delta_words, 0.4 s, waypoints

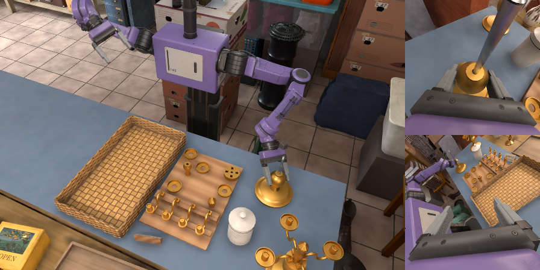R -334 667 1100, 61 66 -45, -73 24 -64, 94. L 305 1011 734, 21 64 -74, -96 0 -27, 65. Base. Camera 1101, 0 72 70, 100 -1 0

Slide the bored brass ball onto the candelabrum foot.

R right 0 L down 1 open 13 B500500500
